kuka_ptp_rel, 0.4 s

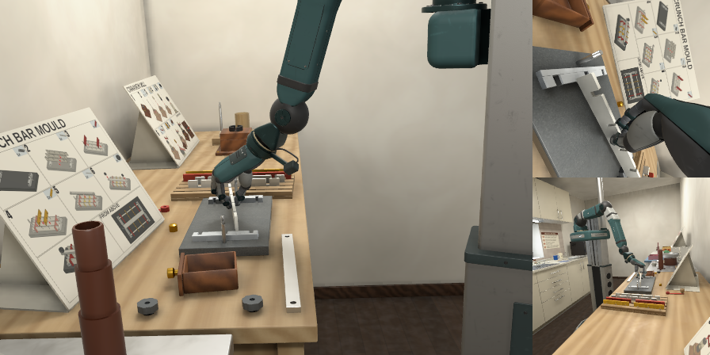R joints -92 76 87 -28 -41, 53 622 62, 39 26 -88, -55 83 0, 0, tips 15 40 125, 21 55 125, 4 55 126. Torso joints 869. Base. Camera -927 73 412, 87 42 -26, 42 -91 -5

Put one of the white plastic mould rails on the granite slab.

PTP_REL {A1 0.00, A2 -3.53, A3 2.83, A4 0.69, A5 0.00}
GRIP(0.0)
